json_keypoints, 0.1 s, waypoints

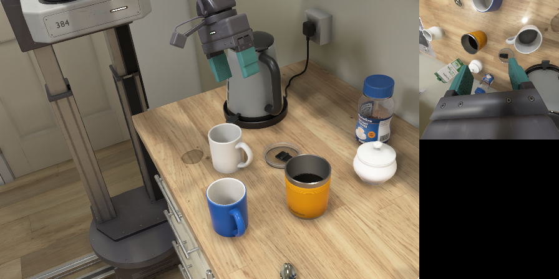R 654 233 1182, 41 4 -91, -84 -37 -39, 70. Camera 1360 -75 1595, -76 25 -60, 39 91 -12
{"arm": {"points": [605.0, 228.5, 1291.4, 691.8, 249.6, 1199.5, 615.8, 216.7, 1164.2]}}

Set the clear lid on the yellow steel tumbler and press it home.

{"arm": {"points": [600.6, 240.9, 1293.4, 687.3, 274.6, 1205.2, 623.1, 223.3, 1168.5]}}
